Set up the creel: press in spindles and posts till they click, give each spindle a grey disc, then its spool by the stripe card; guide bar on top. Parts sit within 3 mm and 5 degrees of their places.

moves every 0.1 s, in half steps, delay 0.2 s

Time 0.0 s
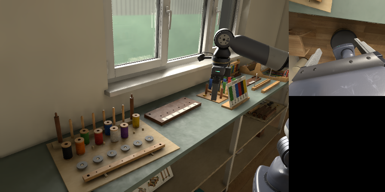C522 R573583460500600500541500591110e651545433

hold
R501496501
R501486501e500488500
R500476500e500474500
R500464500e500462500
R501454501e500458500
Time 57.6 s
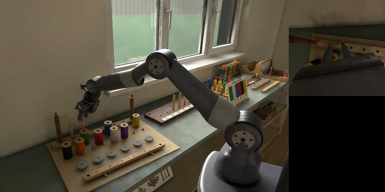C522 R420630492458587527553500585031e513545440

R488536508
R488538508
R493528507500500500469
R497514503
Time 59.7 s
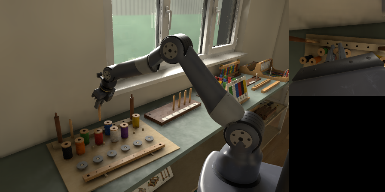C522 R443617504459586529557500582012e531528442

R598488543499506499500
R598490546500506497500
R598492548501506499500
R598494548500508500500
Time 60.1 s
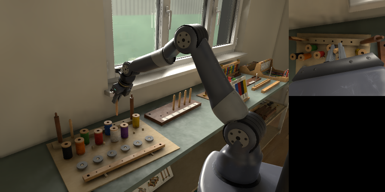C522 R465614513460587530561500579012e542521443

R596496550500508500500
R595498551500506500500
R595500554500506500500
R593502555501508499500
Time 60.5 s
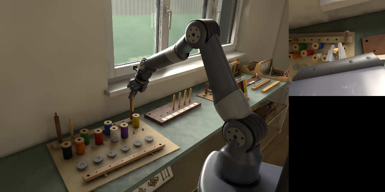C522 R486613524462587533565500576012e552518446

R593504555501508499500
R592508557500506500500
R589512559500506500500
R587516561500506500500
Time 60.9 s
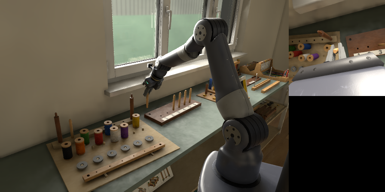C522 R506614536464586535568500573012e560519451

R584522561500506500500
R580530559
R569542553501504499500
R551548540501504499500
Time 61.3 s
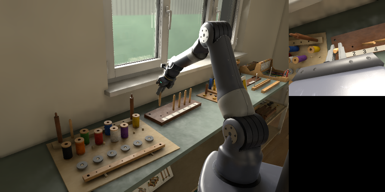C522 R525618549465587536571500570012e566523460

R529548522
R511540509500502500500
R504532502
R501520499
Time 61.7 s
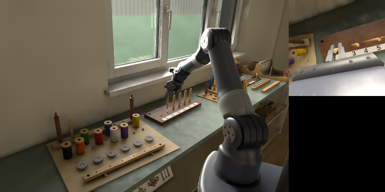C522 R535628557466587536572500569012e568530468

R500508497
hold
hold
hold
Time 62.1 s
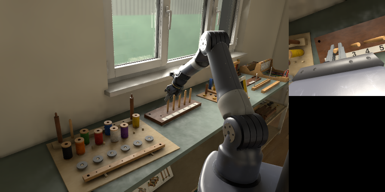C522 R535632557466587537573500569012e568531469

R500500497
R500504497
R499506499
R500506500
R501506499
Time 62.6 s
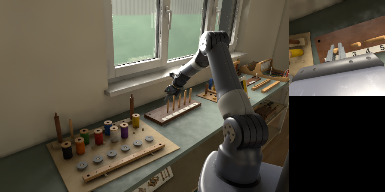C522 R535633557466587537573500569012e568531469

R501508499
R500516497
R501524499
R501528499
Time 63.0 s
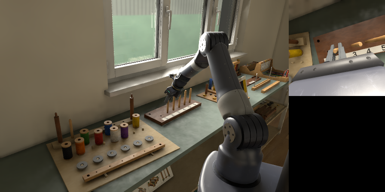C522 R535636557466587537573500569012e568532470

R501526499
R500520497
R500518497
R500506497
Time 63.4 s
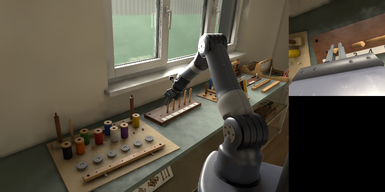C522 R535639557465586537573500568012e567534472

R500496497
R500492497
hold
hold
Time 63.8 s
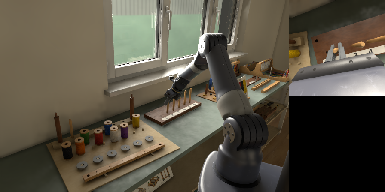C522 R535639557466586537573500568012e567534471

R502494496500500500510
R502496496
hold
R503496497
R506486495
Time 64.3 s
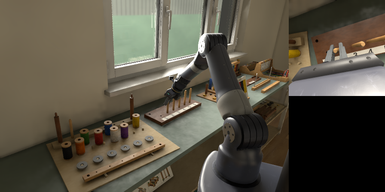C522 R535638557466586537573499568022e567533471

R507474490
R512464486
R513454482
R512444478
